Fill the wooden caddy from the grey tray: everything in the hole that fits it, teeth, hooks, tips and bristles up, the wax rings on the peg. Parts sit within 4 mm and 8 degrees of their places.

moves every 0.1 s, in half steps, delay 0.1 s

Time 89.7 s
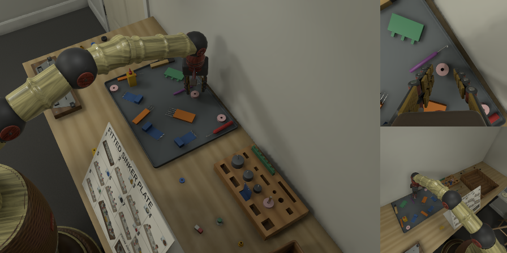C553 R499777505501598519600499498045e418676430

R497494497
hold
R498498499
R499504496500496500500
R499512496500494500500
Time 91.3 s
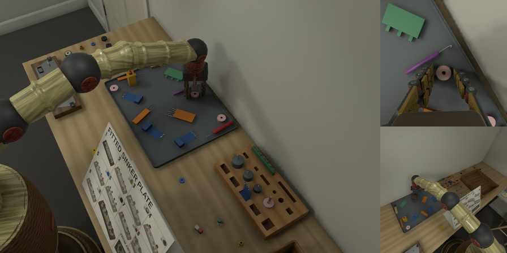C553 R499784505500598519600500503045e419680431

hold
hold
hold
hold
hold
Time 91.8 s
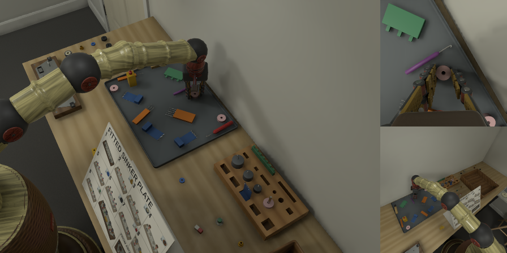C553 R499784505500598519600500503033e419680431

hold
R501482494500504500500
R503468485500508500500
R516446461500520500500
R528436434498532500500
R542434406498540500500
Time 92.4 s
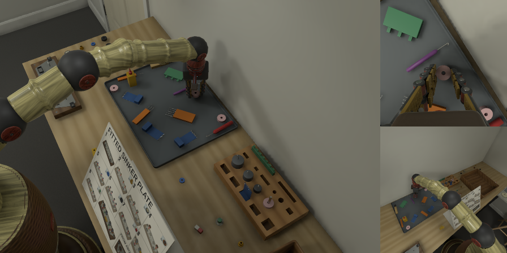C553 R500779502501598519600500496032e419676429

R548444390499542502500
R552452381499544502500
R554458379498542500500
R555464376498540500500
R555466376498540500500
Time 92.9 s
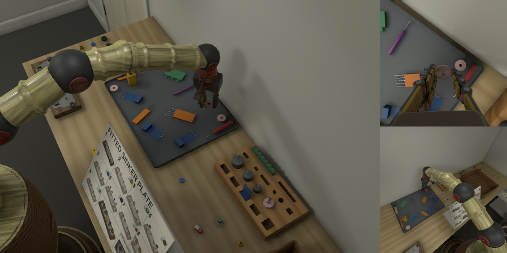C553 R513766475507598517592500460032e421662415

R557468376498542500500
R555470376498542500500
R557472376498540499500
R557474376498540499500
R557476374498540499500
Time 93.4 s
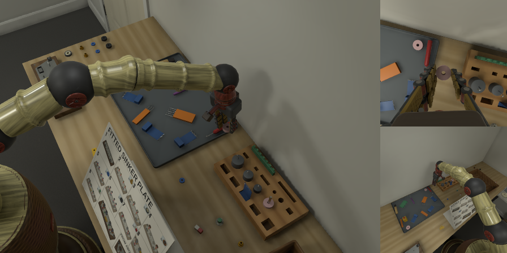C553 R528759444512599513571501430032e425658400

R557480374500540500500
R557484374500542498500
R557488374500542498500
R557490374500542498500
R555496374500544498500
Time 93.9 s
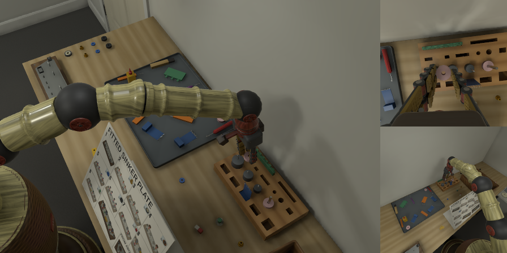C553 R544755412516598508541500409032e432662386

R549508386499544496500
R543516402499542496500
R527520432498534499500
R516516461498522499500
R503508485500510498500
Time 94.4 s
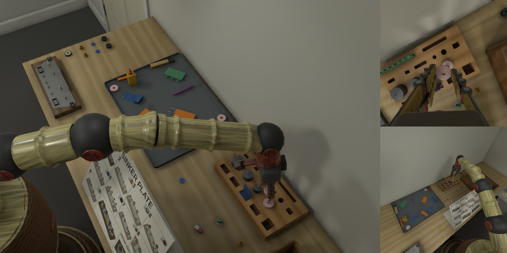C553 R557758385518598502506501400032e439675375

R497500497500504498500
hold
hold
R496500501
R496500501
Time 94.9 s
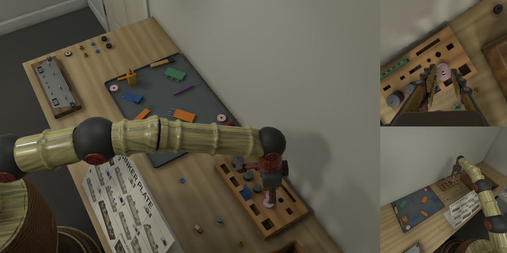C553 R558759383519598500501500400032e440676375

hold
hold
hold
R494500501
R492502502
R492506502
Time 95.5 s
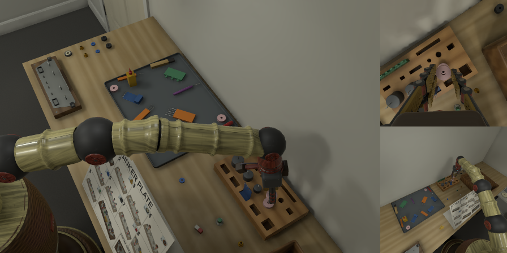C553 R557760384519598500501500400032e440676375

R494508501
R496510499
R496508499
hold
R494500501
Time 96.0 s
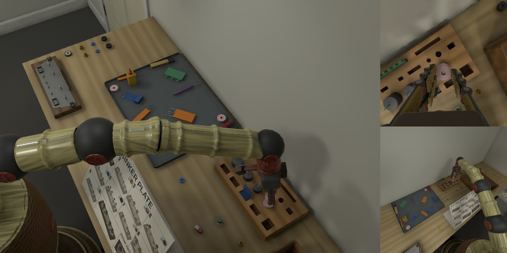C553 R557763384519598500501500400032e440677375

hold
hold
R494506501
R494520499
R494534499
R494538499
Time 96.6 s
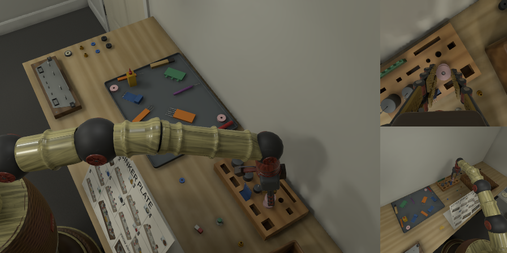C553 R557766384519598500501500400032e440677375

R494530501
R494520501500500500510
hold
hold
hold
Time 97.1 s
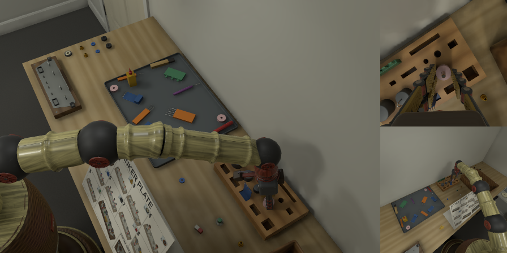C553 R557772384519598500501500400034e441680375

hold
R498496499
hold
hold
hold
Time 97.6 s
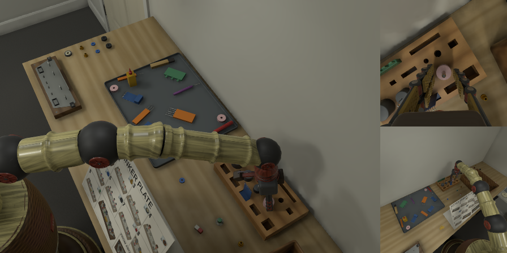C553 R557772384519598500501500400042e441681375

R494480499500506502500
R492464502503518503507
R483440508504540507500
R469428517505564513500
R451422530504582516500
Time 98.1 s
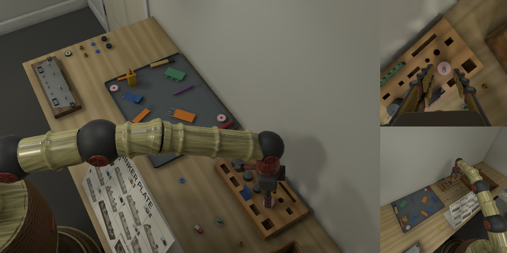C553 R555765385515599499482501402042e441679376

R433432540502592518500
R419446550498596517500
R412460553493598516500
R407474559489598515500
R407486559485598514500
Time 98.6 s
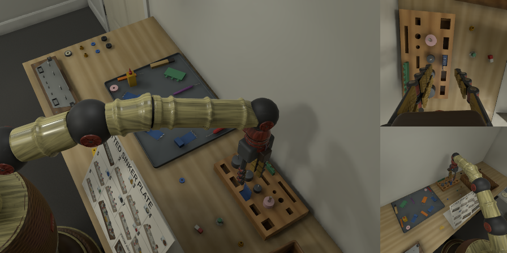C553 R538751396498600493416495447049e436670383

R407502559480596513500
R408514556478594509500
R412528553473594508500
R419538550470594505500
R435554540466590502500
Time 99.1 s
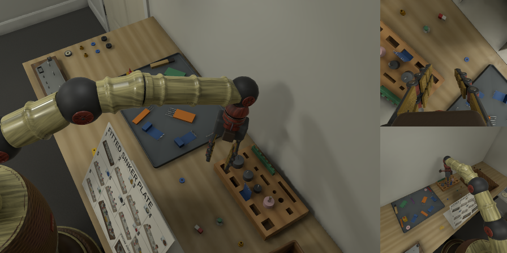C553 R516754411480596483406486530049e431663393

R451562528465582500500
R467558516473562500500
R483538506483542498500
R492516500491522498500
hold
